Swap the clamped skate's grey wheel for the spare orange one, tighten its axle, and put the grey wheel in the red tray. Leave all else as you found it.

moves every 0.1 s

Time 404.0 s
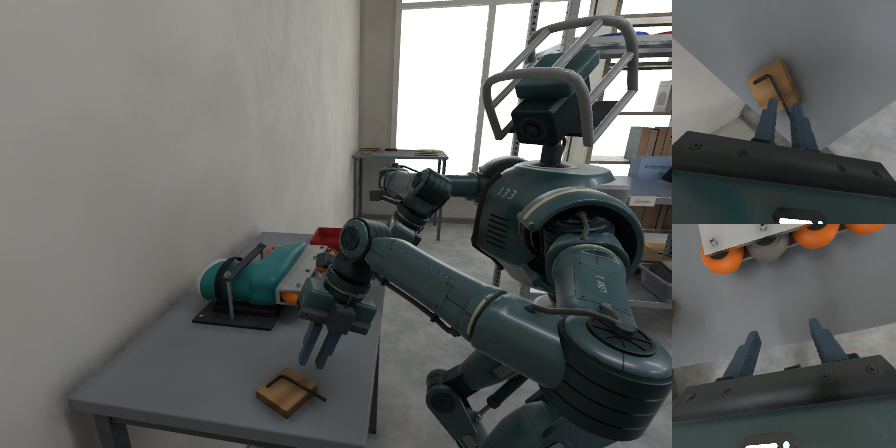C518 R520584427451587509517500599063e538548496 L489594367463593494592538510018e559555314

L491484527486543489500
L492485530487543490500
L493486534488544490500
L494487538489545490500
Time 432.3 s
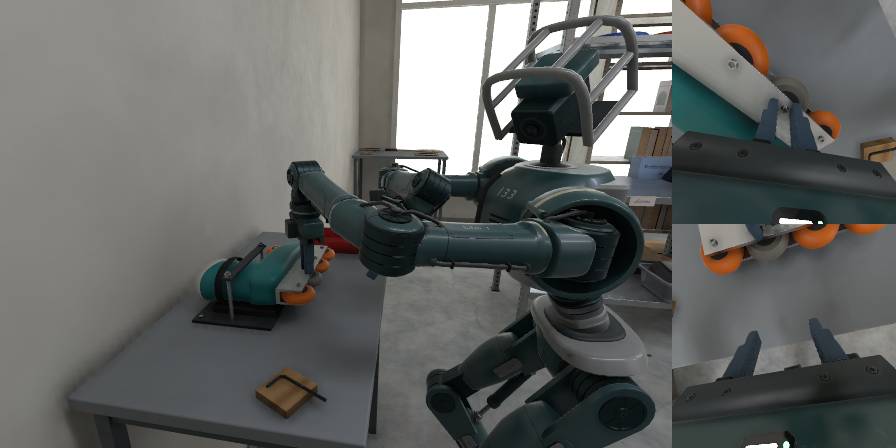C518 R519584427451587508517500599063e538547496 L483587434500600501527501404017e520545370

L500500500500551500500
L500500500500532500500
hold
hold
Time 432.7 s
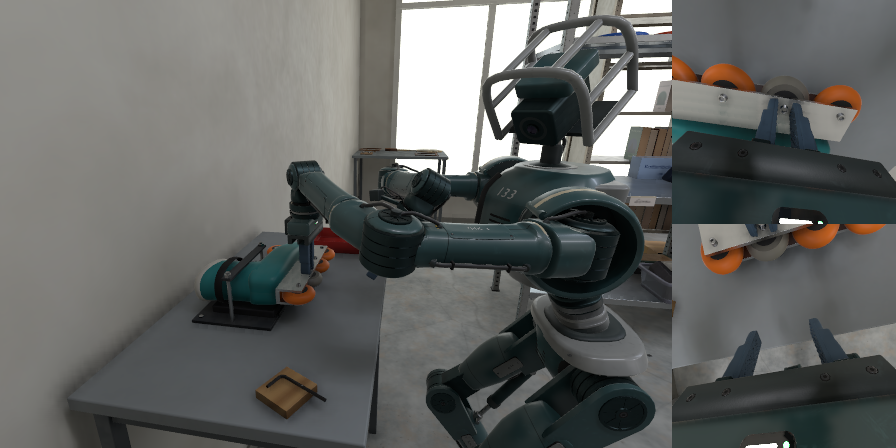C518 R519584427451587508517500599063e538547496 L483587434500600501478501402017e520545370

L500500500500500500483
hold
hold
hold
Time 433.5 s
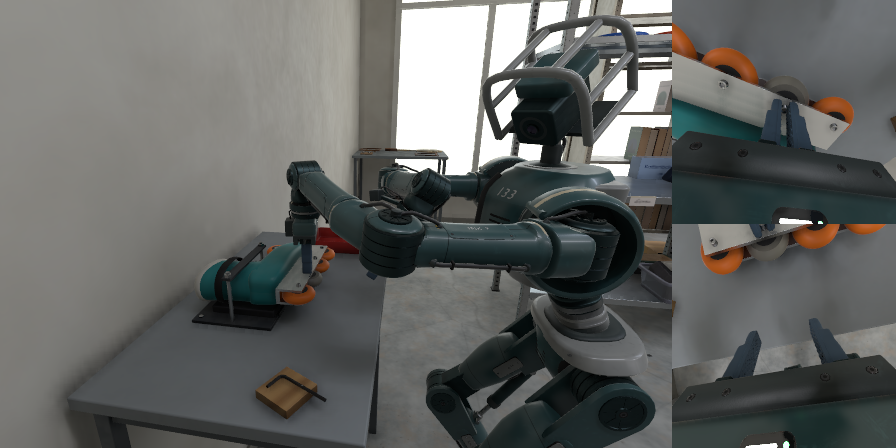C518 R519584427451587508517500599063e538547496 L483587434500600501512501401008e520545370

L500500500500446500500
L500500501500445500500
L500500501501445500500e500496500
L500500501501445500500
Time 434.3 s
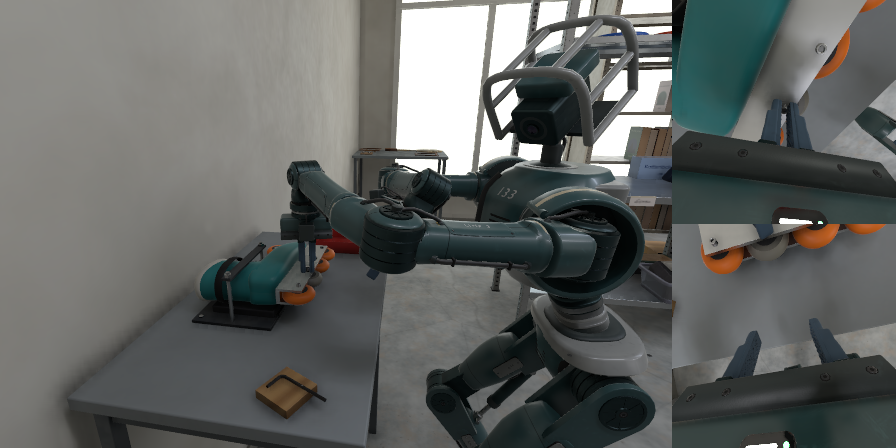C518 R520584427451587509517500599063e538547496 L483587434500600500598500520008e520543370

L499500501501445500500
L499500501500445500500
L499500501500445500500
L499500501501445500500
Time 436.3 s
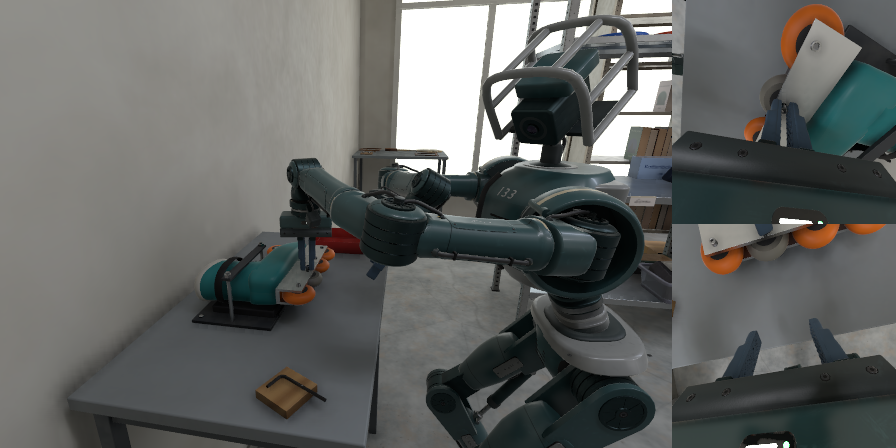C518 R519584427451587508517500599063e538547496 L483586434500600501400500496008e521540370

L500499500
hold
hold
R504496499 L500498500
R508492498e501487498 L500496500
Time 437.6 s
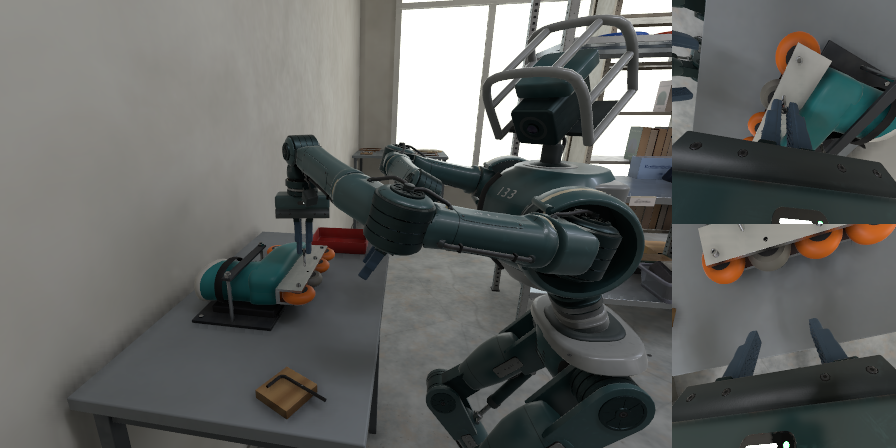C518 R513586428451587509517499599063e540534498 L481573427499600501400499496008e522535365

R466523507 L493496460499500499500e510491473
R474516505 L494502464e509496476
R484508503 L496505474
R492503502 L497505484
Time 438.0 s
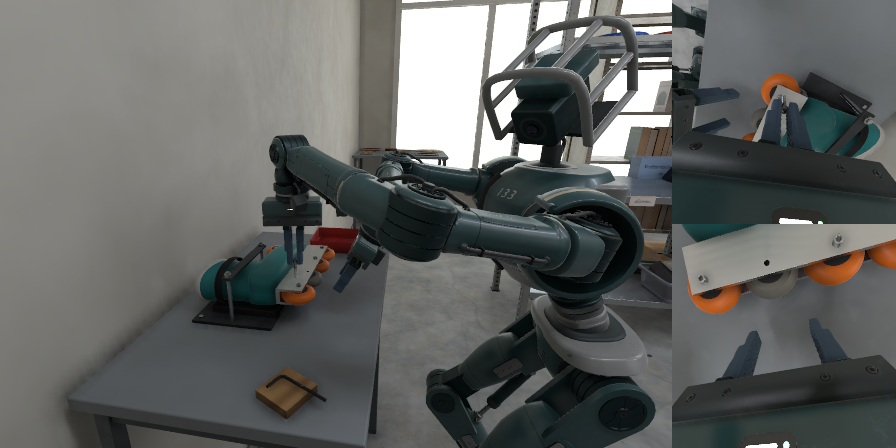C518 R502594430451587509517499599063e539539499 L479573412500600500400500496008e526533355

R497500501 L499504493
R499500500
hold
L500500500
R500500500
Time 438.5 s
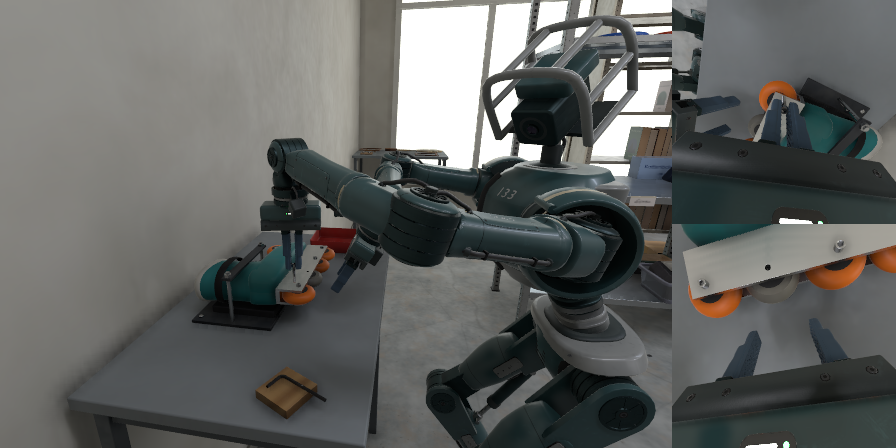C518 R501594430451587509517500599063e539539499 L478574410500600500400500496008e526533354

R498500500
R494501501
R489501502499499499500
R486501502499499498500
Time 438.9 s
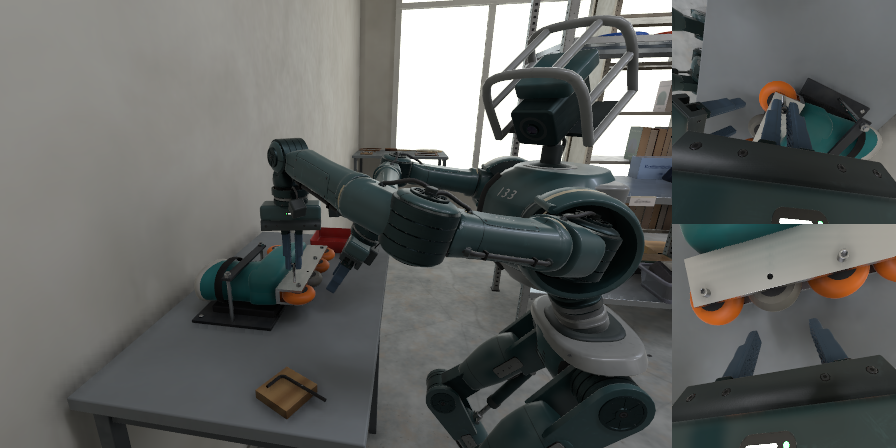C518 R497594431452587508516500599063e539539500 L478574410500600500400500496008e526533354

R486501502
R487501502499500499500
R489501502
R490500502
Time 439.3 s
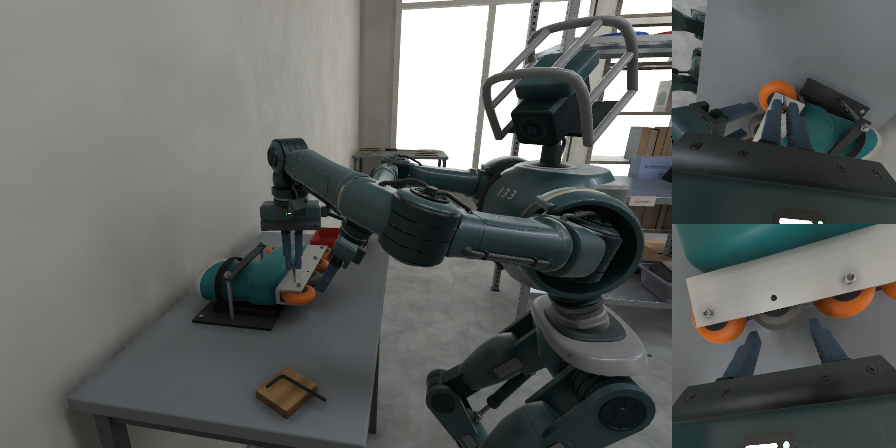C518 R492595431453588507516501599063e539540500 L478574410500600500400500496008e526533354

R491500501
R493500501
R495500501
R497500500
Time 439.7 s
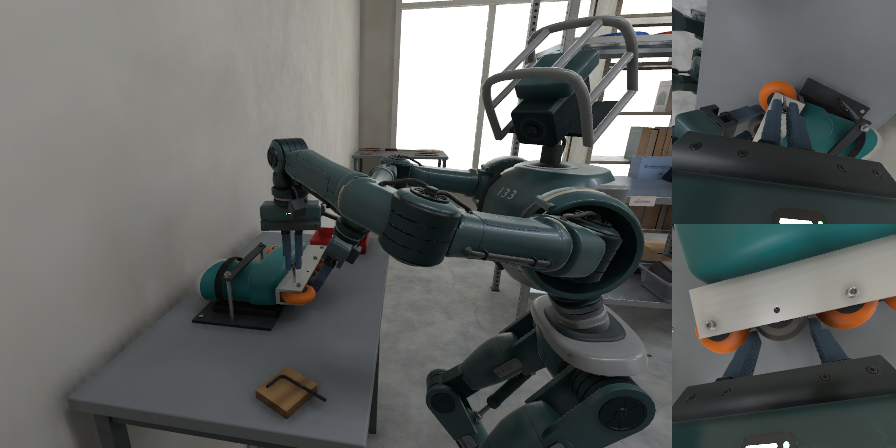C518 R489595432453588507516501599063e538541499 L478574410500600500400500496008e526533354

R498500500
hold
hold
R500500500500500500496
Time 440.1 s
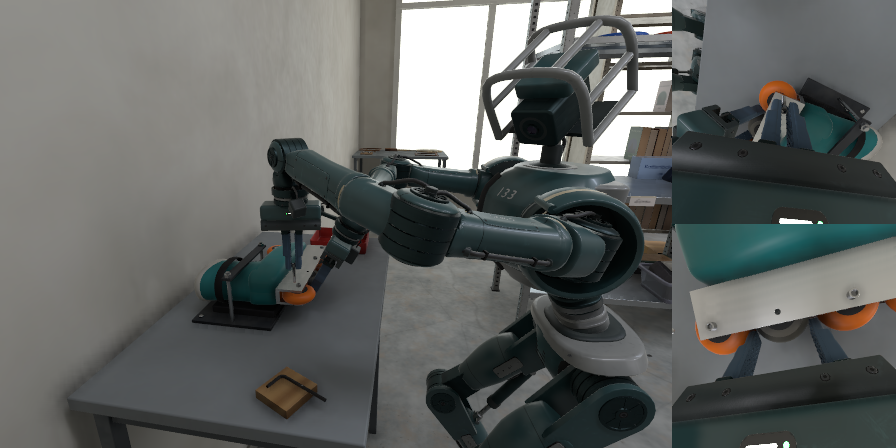C518 R489595432453588507516501599062e538541499 L478574410500600500400500496008e526533354

hold
R500500500500500500496
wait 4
R502500500
R503500500
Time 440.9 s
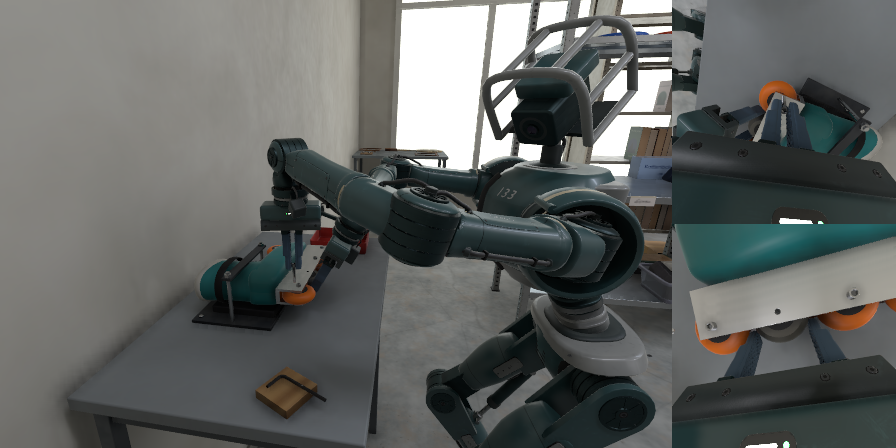C518 R489595432453588507516501599060e538541499 L478574410500600500400500496008e526533354

R505500499
R507500499
R508500498
R508500499
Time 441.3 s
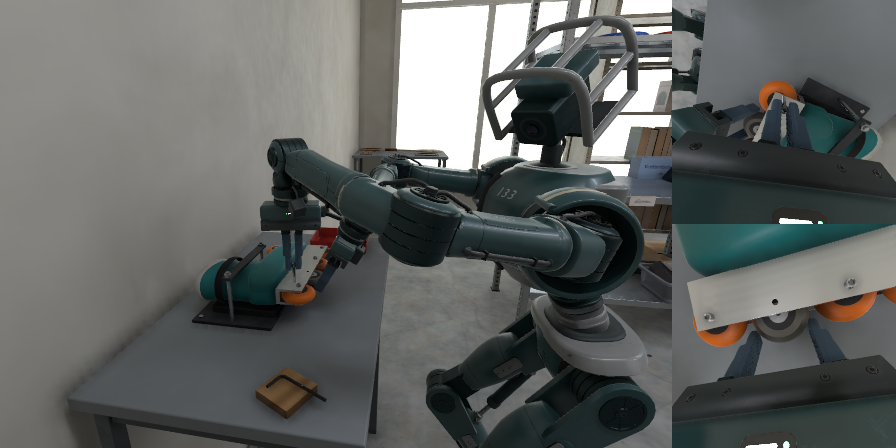C518 R492595431453588507516501599060e538541500 L478574410500600500400500496008e526533354

R507499499
R506499499
R504500499
R502500499
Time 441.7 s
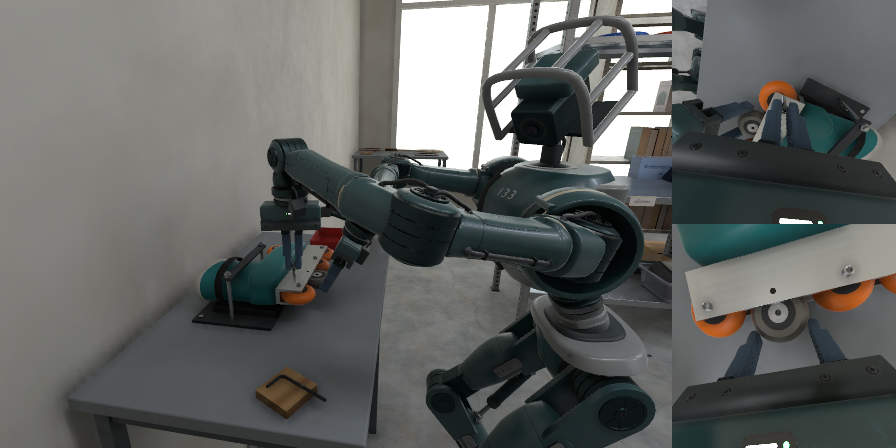C518 R494594431453588507516501599060e539540500 L478574410500600500400500496008e526533354

hold
hold
hold
R500500500500500500510
hold
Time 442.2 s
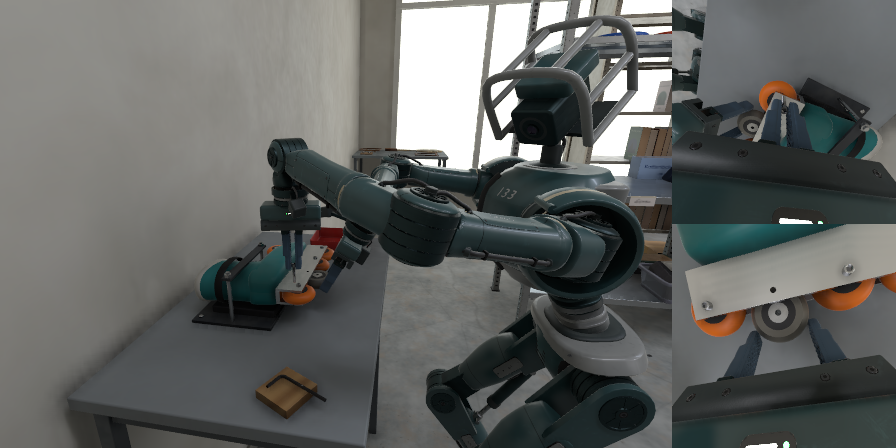C518 R494594431453588507516501599065e539540500 L478574410500600500400500496008e526533354

hold
hold
hold
R498501501
R496501501
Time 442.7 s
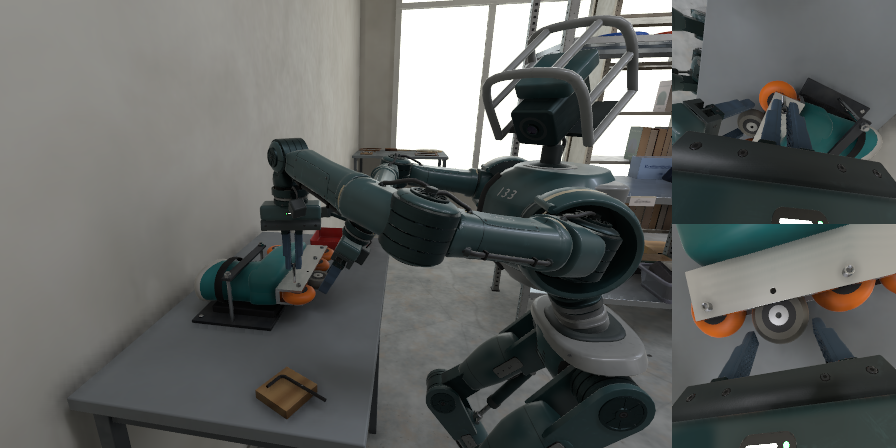C518 R494595431453588507516501599070e539540500 L478574410500600500400500496008e526533354

R493502501
R493502501
R492502501
R493502501
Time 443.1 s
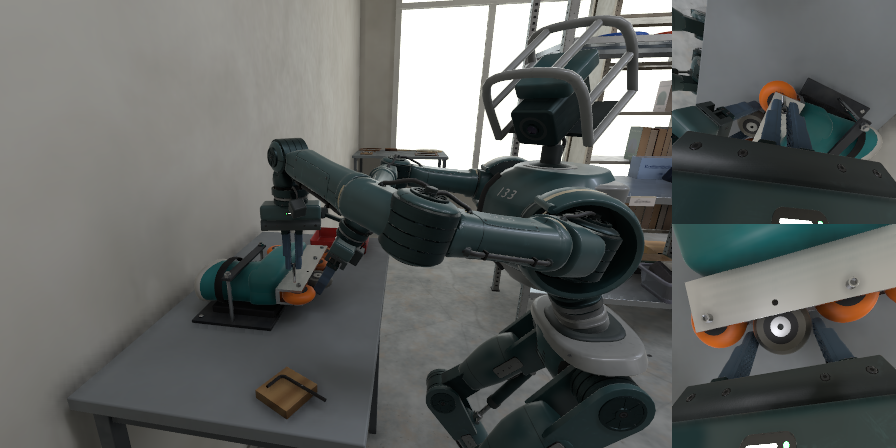C518 R490595431453588507516501599070e538541499 L478574410500600500400500496008e526533354

R495502501
R497501501
hold
hold
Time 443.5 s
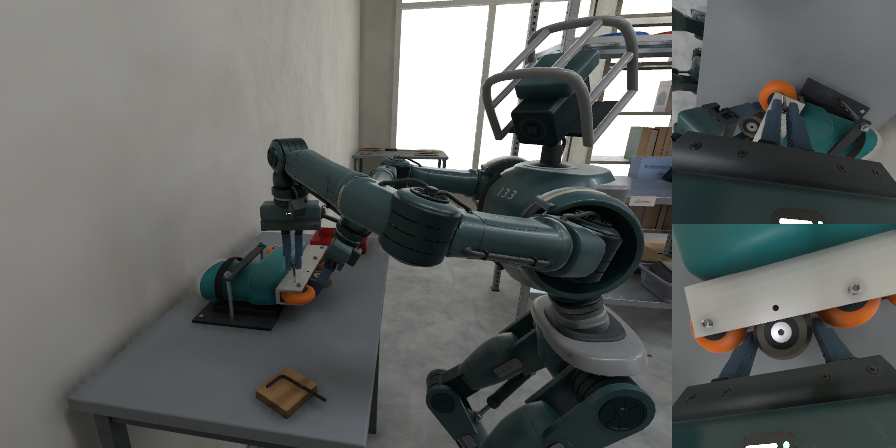C518 R489596432453588507516501599070e538542499 L478574410500600500400500496008e526533354

R500500500500500500460
R500500500500500500460
R500500500500500500460
R500500500500500500490
R500500500500500500490
R500500500500500500490
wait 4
R502500500
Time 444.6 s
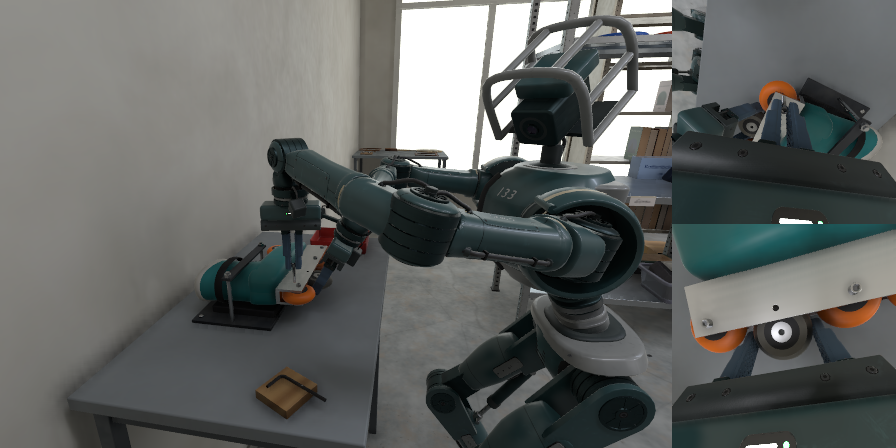C518 R489596432453588507516501599067e538542499 L478574410500600500400500496008e526533354

R505500499
R510500498
R515499498
R522499499
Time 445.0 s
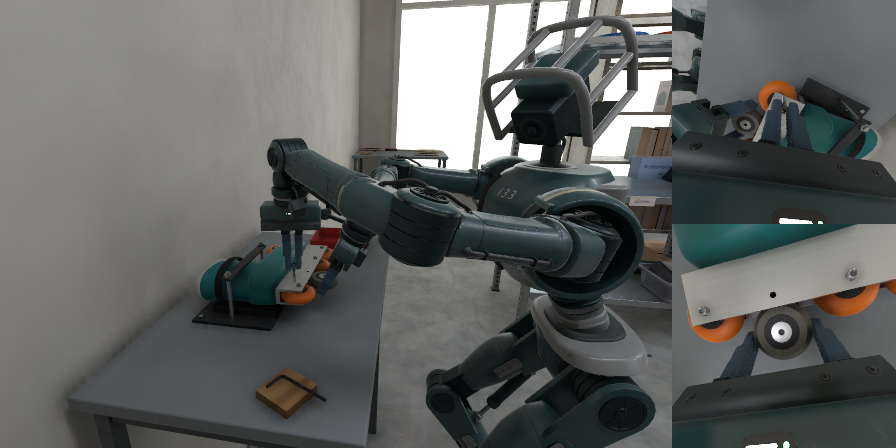C518 R494596431453588507516501599067e538541500 L478574410500600500400500496008e526533354

R527499502
R530498511501499500500
R530498521
R525498534500499500500
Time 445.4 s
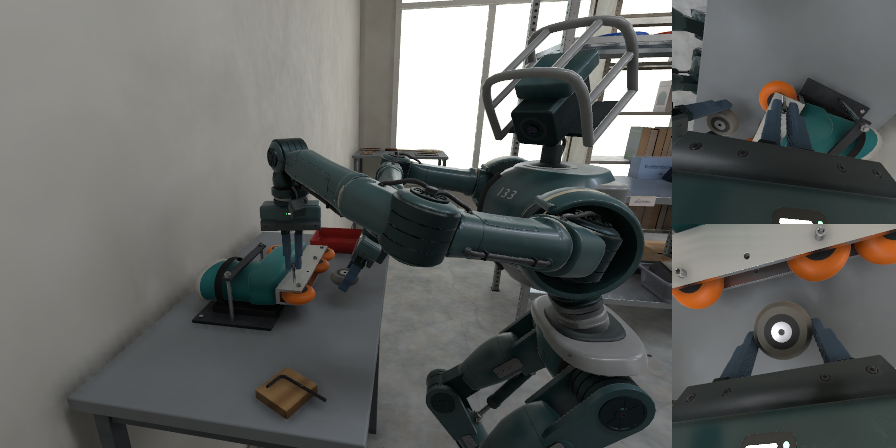C518 R506595436452588507515500599067e539540507 L478574410500600500400500496008e526533354

R518498545500498500500
R511498552e517495551
R505499555501498500500e523495554
R500499556
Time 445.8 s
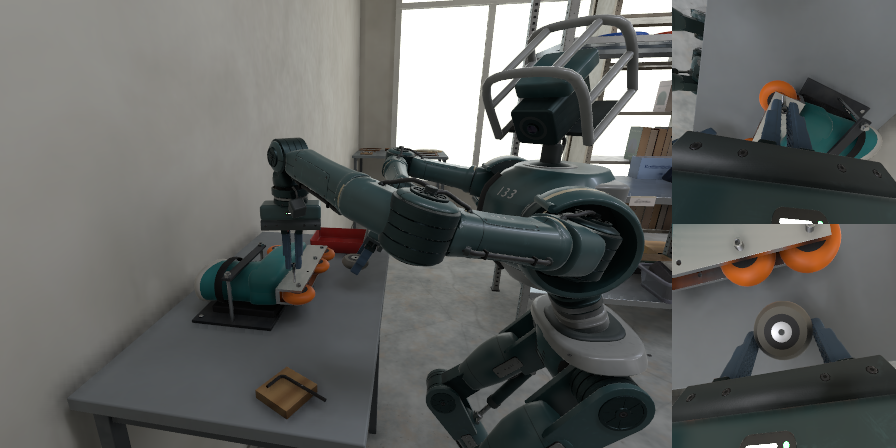C518 R512594457452587505512501599067e547538529 L478574410500600500400500496008e526533354

R497498556500498500500
R494498556500498500500
R493499555501498500500
R491499555501498500500
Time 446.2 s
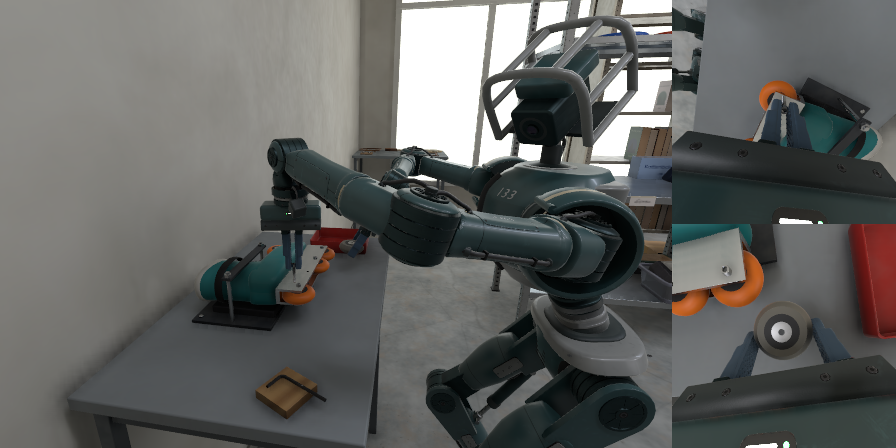C518 R509594481451587504509500600067e562540550 L478574410500600500400500496008e526534354

R490498555e540503534
R490498555500499500500e539502528
R490498554500498500500
R489498553501498501500
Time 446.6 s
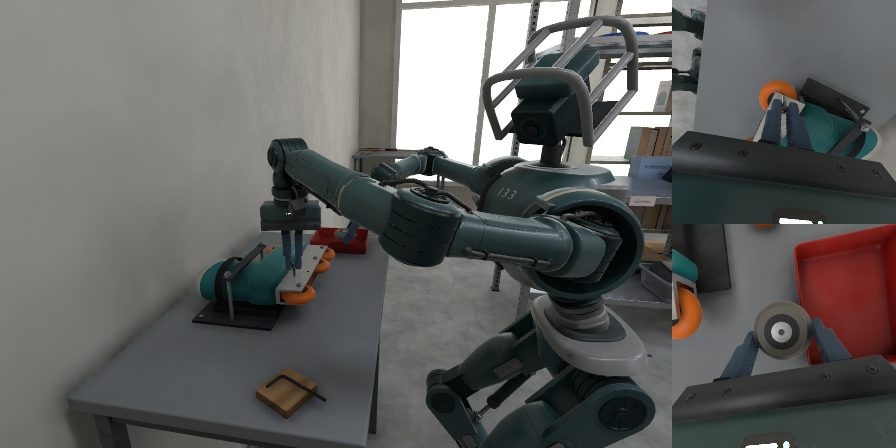C518 R504593505451587503506500600067e579543563 L478574410500600500400500496008e526534354

R489499551501498501500
R491500543
R493501534500499500500
R495501521
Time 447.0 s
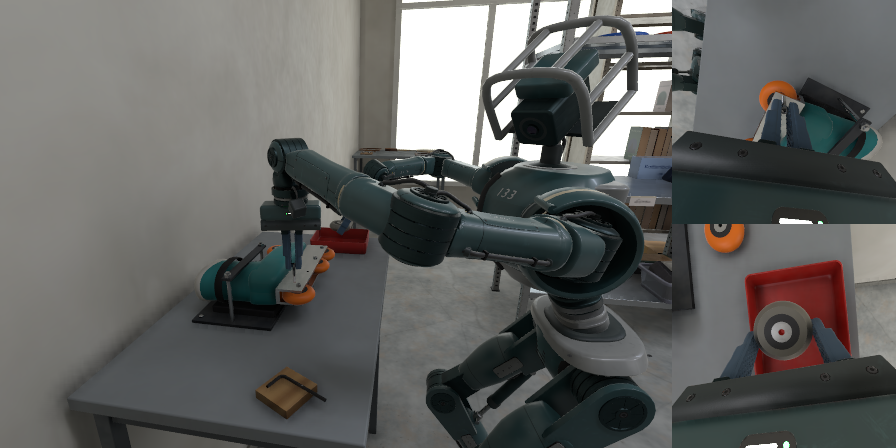C518 R500593525450587502504500600067e589545568 L478574410500600500400500496008e526534354

R497501511
hold
hold
hold
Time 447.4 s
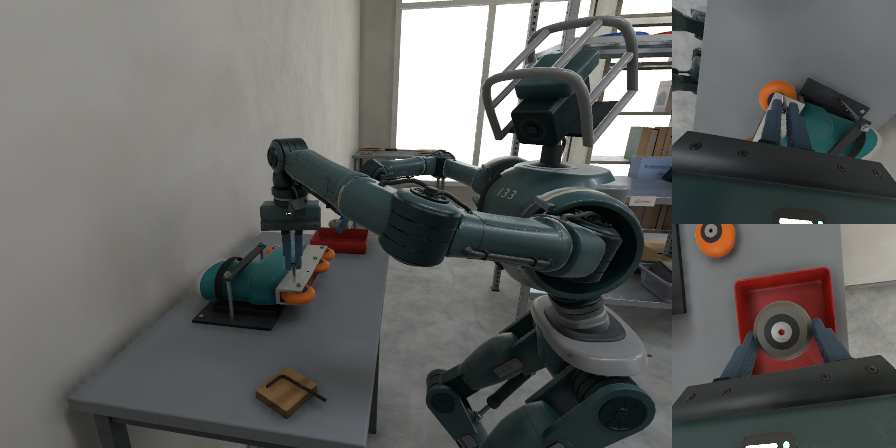C518 R499593527450587502504500600067e590546568 L478574410500600500400500496008e526534354

R500504500
R499508500
R498514500
R497518499
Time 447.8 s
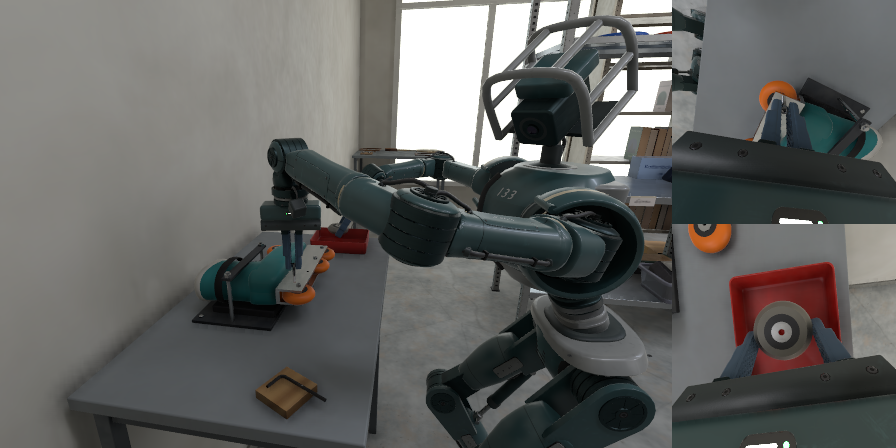C518 R499598527450587502503500600067e589547568 L478574410500600500400500496008e526533354

R498520499e497503499
R498519500e497503499
R499514500e499504500
R500511500500499500500e500501500
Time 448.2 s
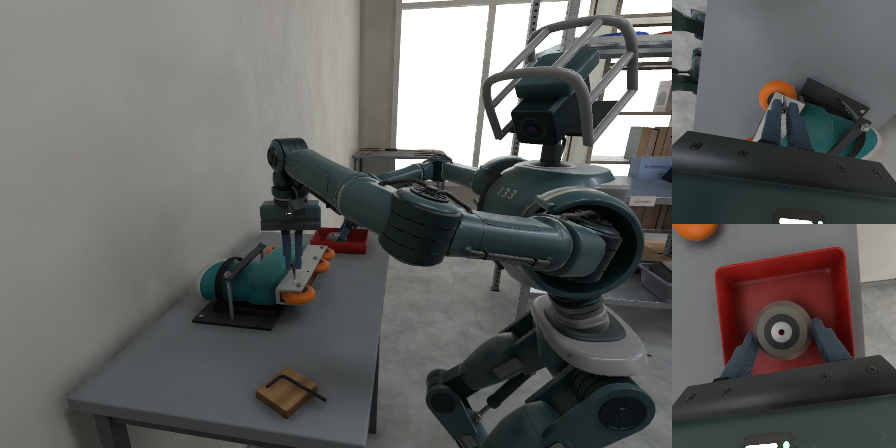C518 R498606527450587502503500600067e588549567 L478574410500600500400500496008e526533354

R500506500e500500500
R500503500
L500499500
R500502500500500500510
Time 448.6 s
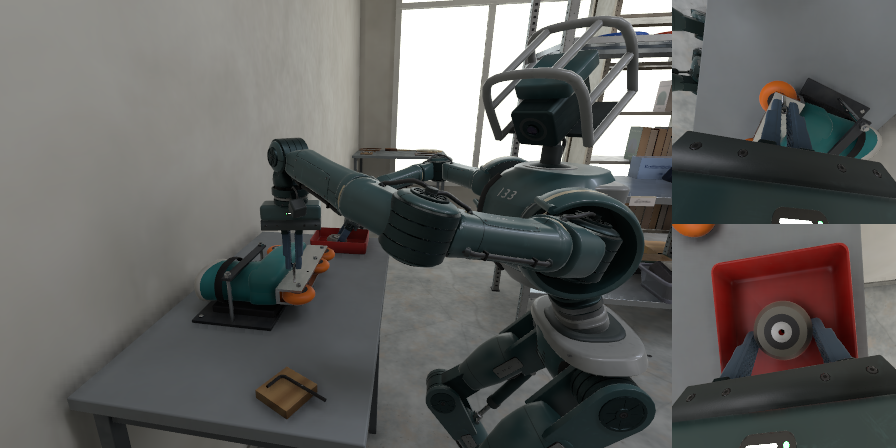C518 R498607527450586501503500600067e588549567 L478574410500600500400500496008e526534354

R500502500500500500509
hold
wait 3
R501498500
R502494500
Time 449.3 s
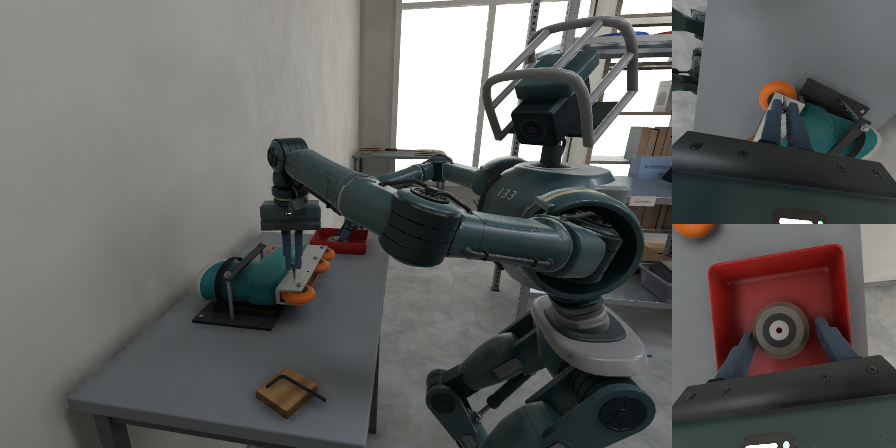C518 R498606527450586501503500600076e588549568 L478574410500600500400500496008e526534354

R502486499
R501481498500500500503
R492477495500499500500
R481477491500497499500
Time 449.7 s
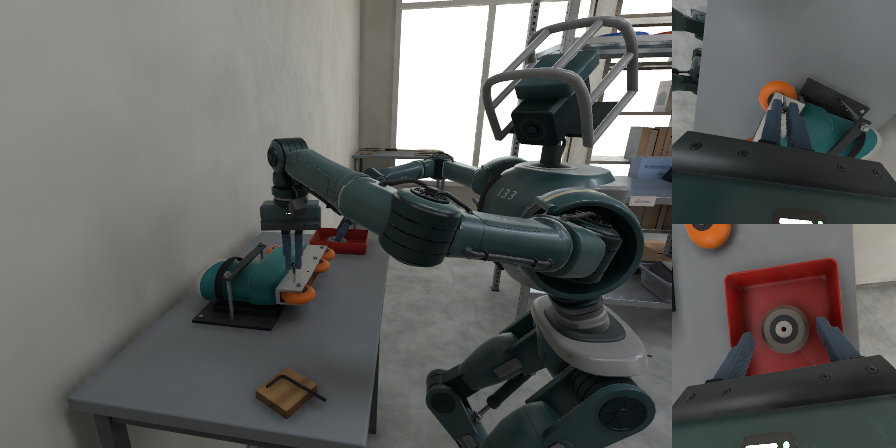C518 R497599526450586501502500600079e588547567 L478574410500600500400500496008e526534354

R468480485500495499500
R457484481500494500500
R451490479500494500500
R449496479500494500500
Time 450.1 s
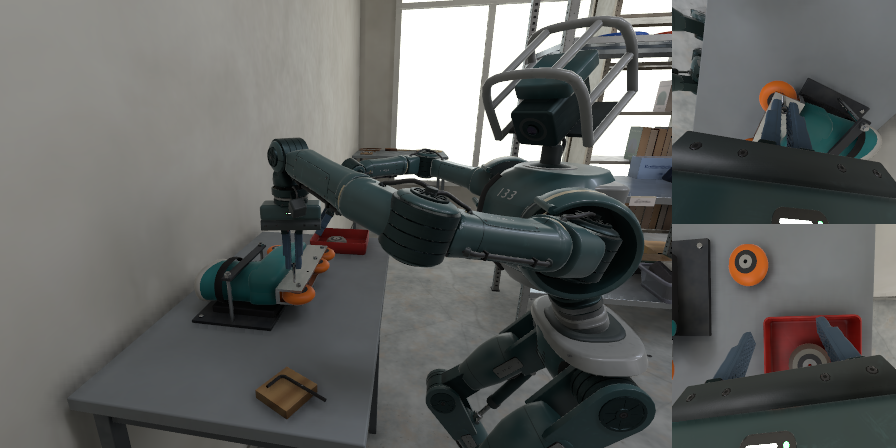C518 R480592518451587497494500600079e572544559 L478574410500600500400500496008e526534354

R449502480501494501500e459498467
R452507481501494501500
R462510485500495501500
R472512489500497501500
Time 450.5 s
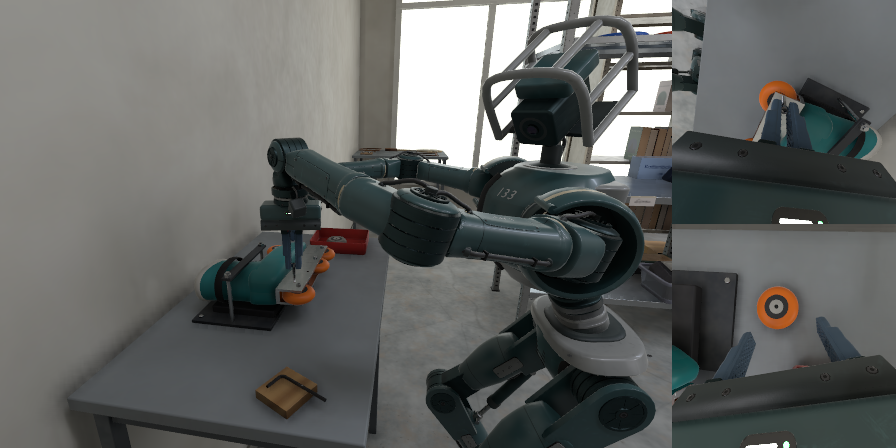C518 R460594510451587493485500599079e556545545 L478574410500600500400500496008e526533354

R483509495500498501500
R492506498
R498503500
hold
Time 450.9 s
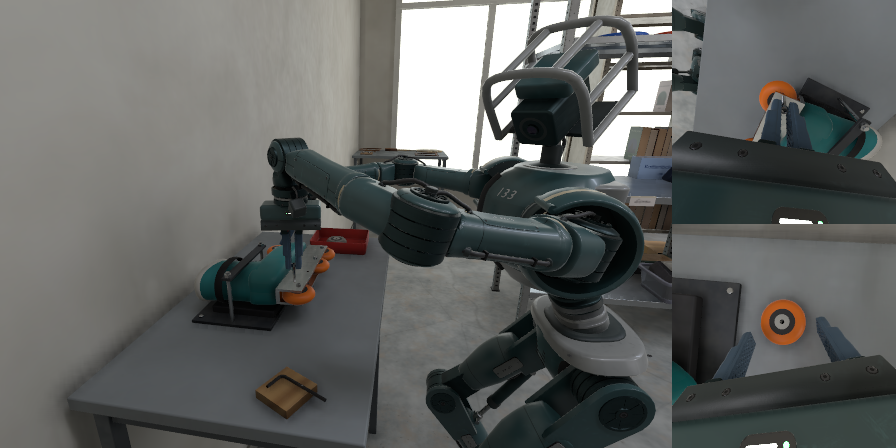C518 R455597509451587492483500599079e553547540 L478574410500600500400500496008e526533354

hold
hold
R499503500
R498506499
R497511498
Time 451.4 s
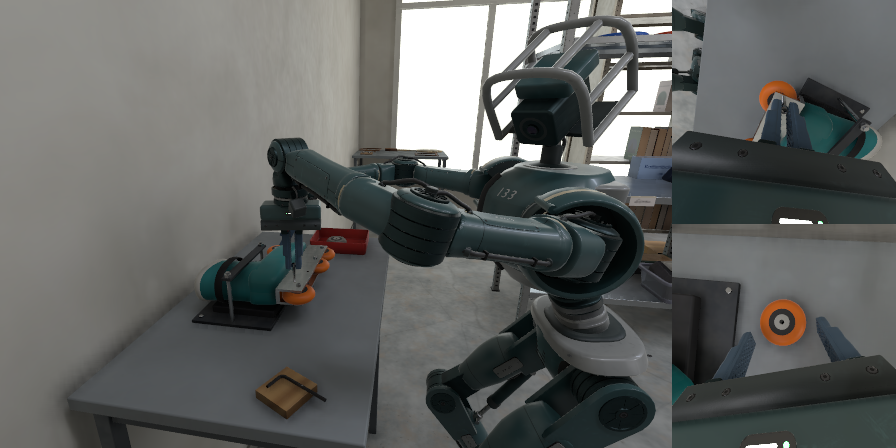C518 R455599508451587492483500599079e552548540 L478574410500600500400500496008e526533354

R496514498
R495516499
R495515499
R496512499
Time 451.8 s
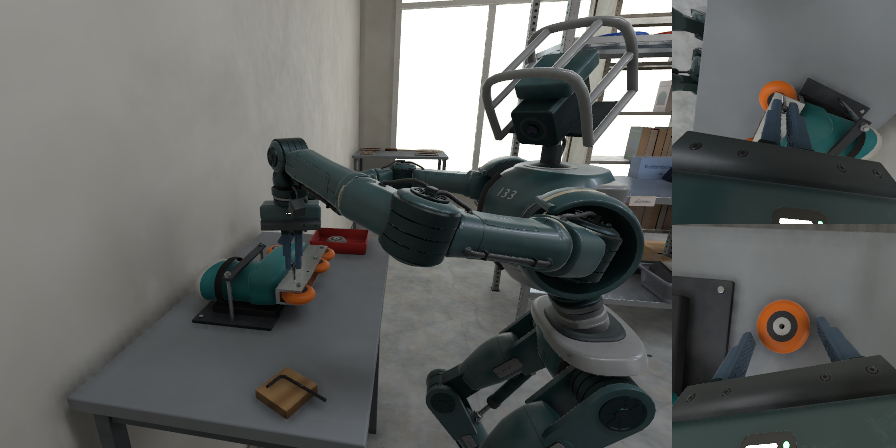C518 R453605508451587492483500599079e551551538 L478574410500600500400500496008e526533354

R498509499
R499506500
R500503500
R500501500
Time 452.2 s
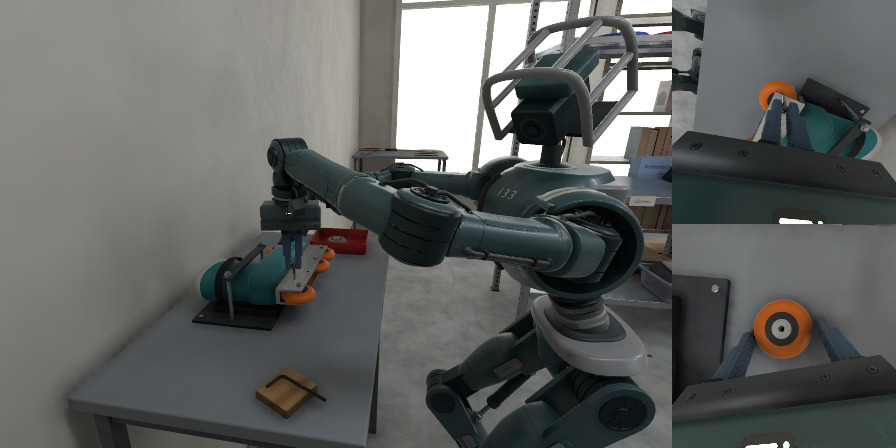C518 R453608507451587492484500599079e550552537 L478574410500600500400500496008e526533354

hold
R500500501500500500460
R500500501500500500460
R500500500500500500460
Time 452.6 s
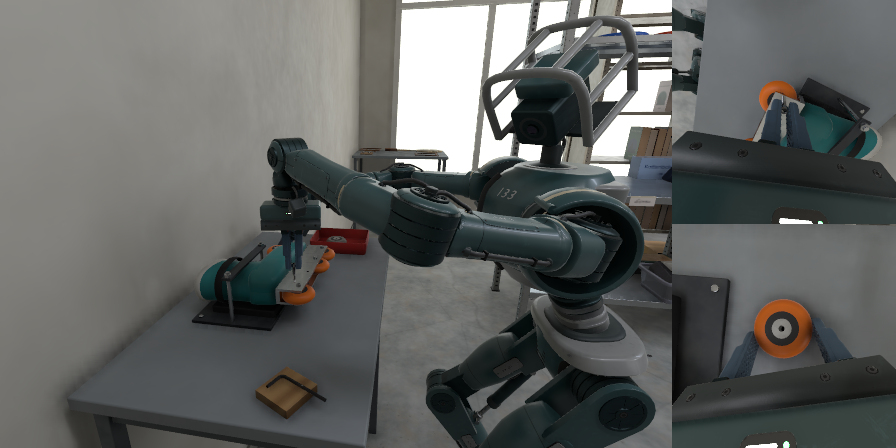C518 R453608508451587492483500599068e550552537 L478574410500600500400500496008e526533354

R500500500500500500490
R500500500500500500490
R500500500500500500490
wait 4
R500497500
R501494499
R506489497500501500500
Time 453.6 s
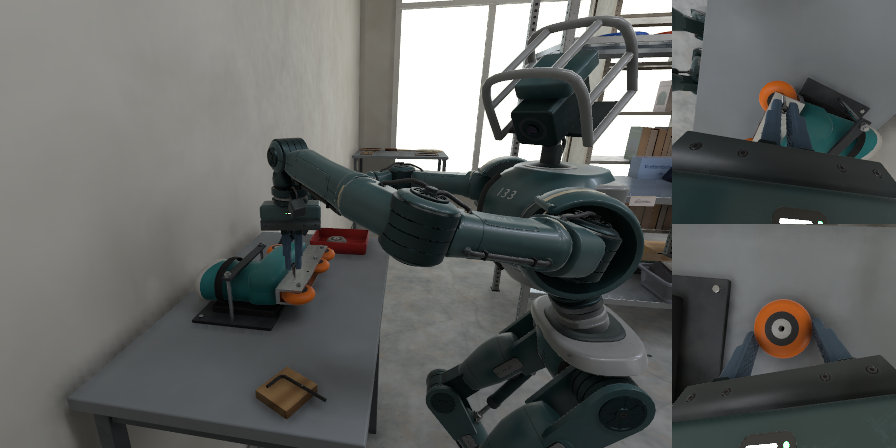C518 R453607507451587492483500599068e550552537 L478574410500600500400500496008e526533354

R514485495
R525483492500502500500
R535482488500503499500
R543483484500503499500
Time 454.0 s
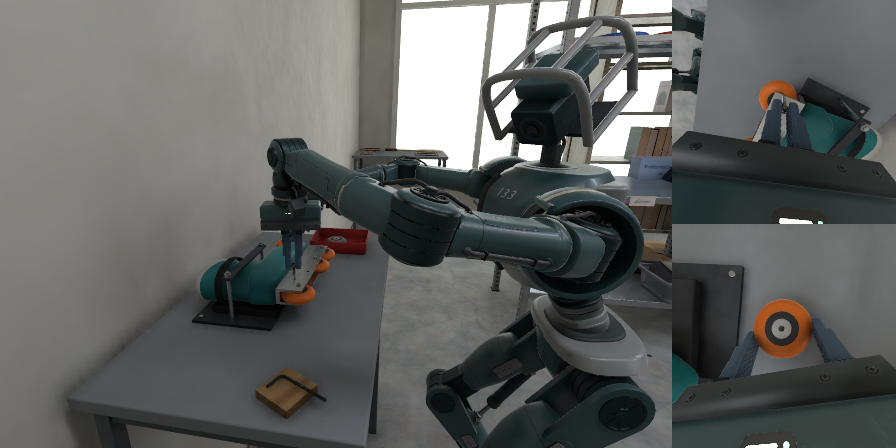C518 R463600504451587494487500599068e556547544 L478574410500600500400500496008e526534354

R548484481500503499500
R550485478500504499500
R549486475500504499500e513485510
R547487472499504499500
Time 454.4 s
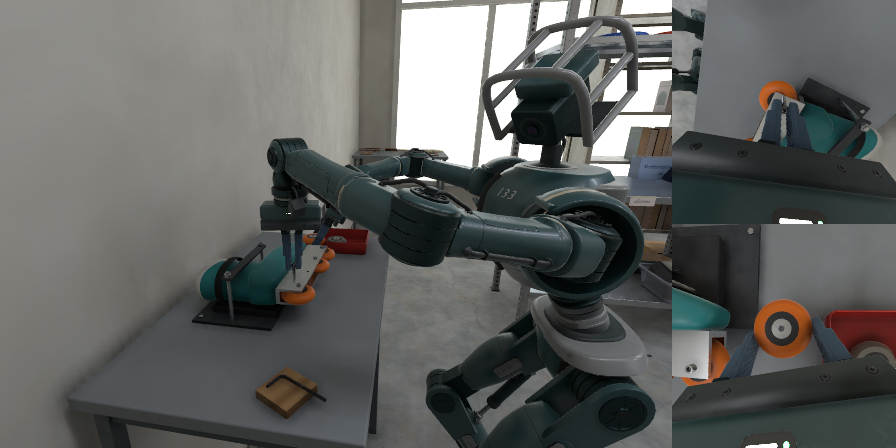C518 R484593495451587496492500600068e563541551 L478574410500600500400500496008e526534354

R545488469499505499500
R540490463500505499500
R535492458500505499500
R528495452500505500500
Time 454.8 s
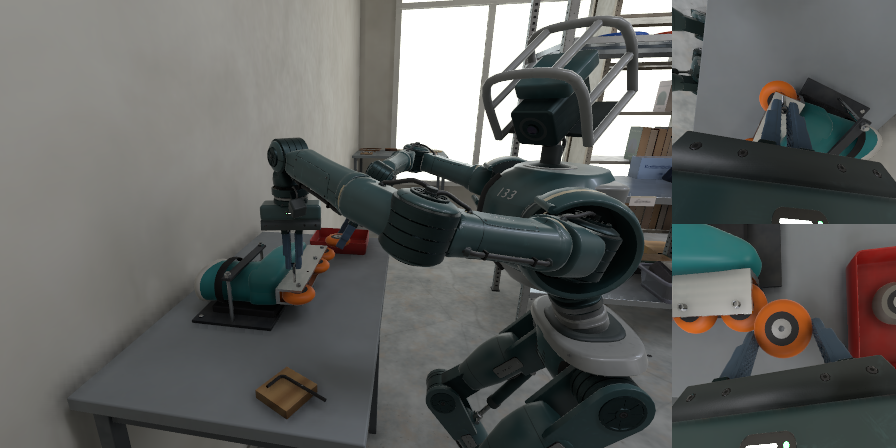C518 R502588480452587499499500600068e561537548 L478574410500600500400500496008e526534354

R521498449500505500500e471489462
R513502447500505499500e469490453
R506505445499505499500e470496448
R500508444499505500500e473500445
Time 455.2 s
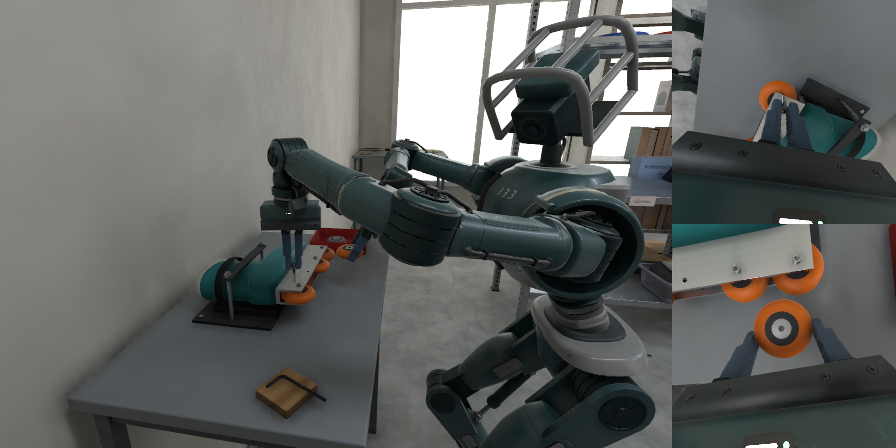C518 R509589457452588503507500600068e548533529 L478574410500600500400500496008e526533354

R496509446500505501500
R492509451500504501500
R489508458499503500500
R488506470499502500500
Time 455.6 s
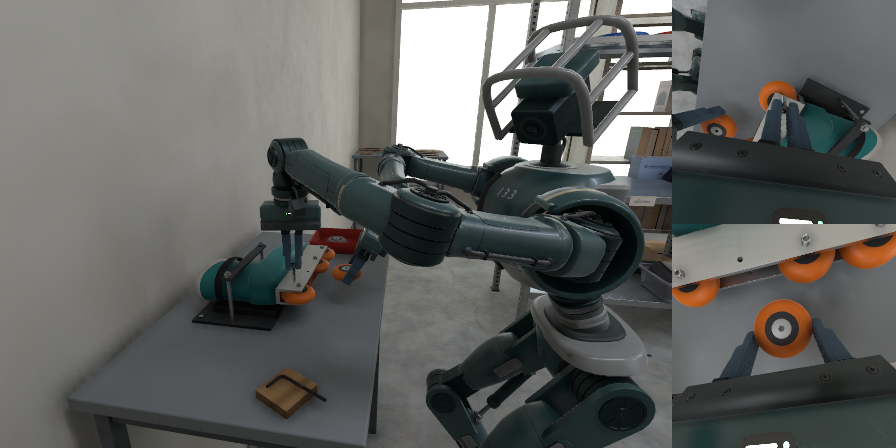C518 R506593435453588507514500599068e540535506 L478574410500600500400500496008e526533354

R488504481
R490502492
R494501498500500500500
R497500501
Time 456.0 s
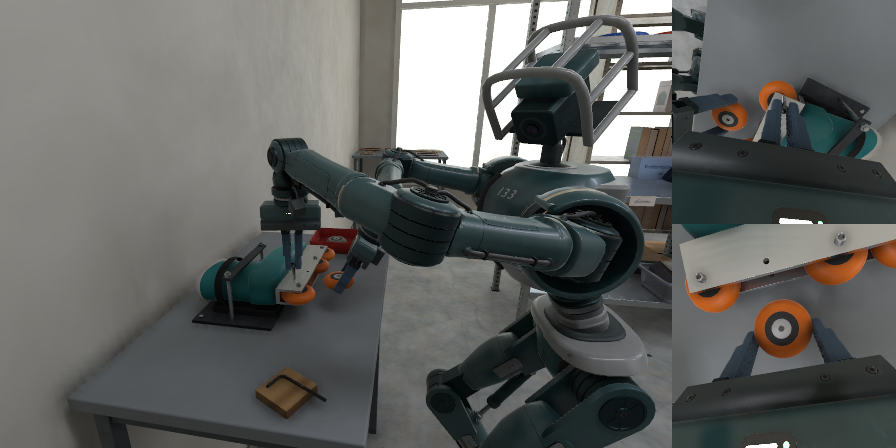C518 R502594430453588507515501599068e539536500 L478574410500600500400500496008e526533354

hold
hold
R500500500
hold
R498500500
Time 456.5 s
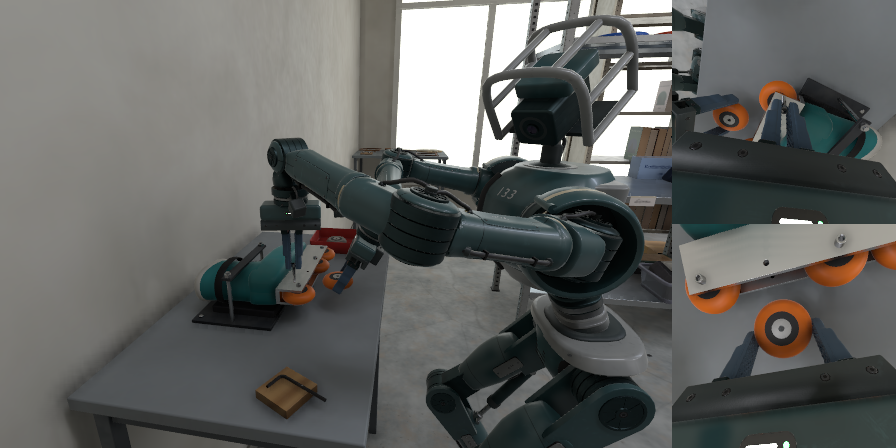C518 R502594430453588507515501599068e539537500 L478574410500600500400500496008e526533354

R495500500500500501500
R491499501499500502500
R488499502
R487500502500500501500
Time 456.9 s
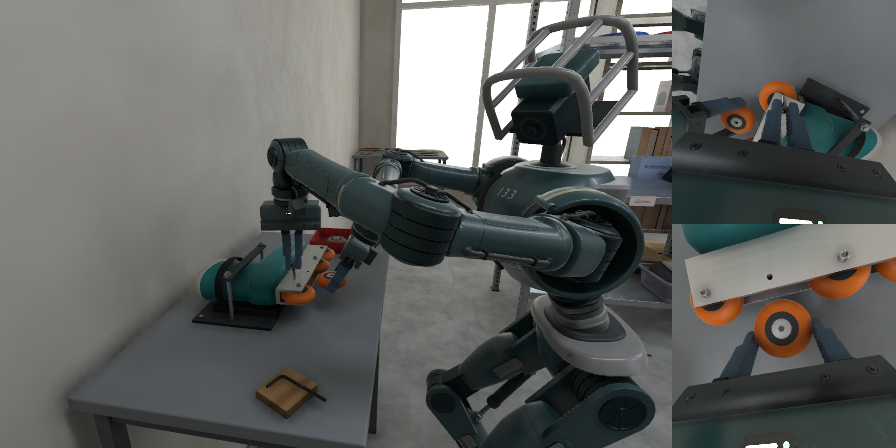C518 R497594431451587506515502599068e539537501 L478574410500600500400500496008e526533354

R488500502500500501500
R490499501
R491499502
R491500501
